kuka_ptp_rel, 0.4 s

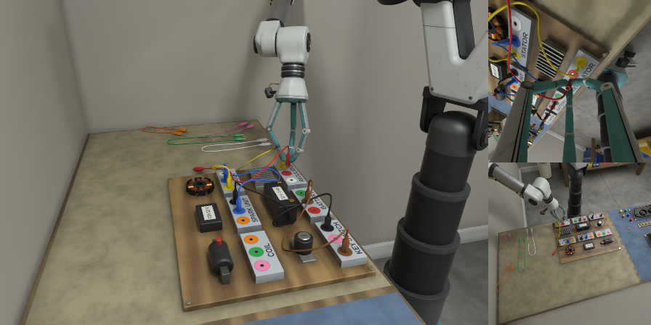R joints 52 104 -92 139 -111 38 58, 232 -284 63, 22 27 -94, -93 36 -11, 7, tips 0 -10 199, 8 4 200, -9 4 199. Torso joints 466. Base. Camera 785 384 474, -48 -76 -44, -85 53 0

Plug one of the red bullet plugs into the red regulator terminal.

PTP_REL {A1 -0.51, A2 -1.86, A3 -0.88, A4 -1.22, A5 -2.24, A6 -0.42, A7 1.66}
GRIP(3.1)
SET_index({index_x -0.1, index_y 0.9, index_z -0.5})
SET_middle({middle_x -0.7, middle_y -1.6, middle_z 0.1})
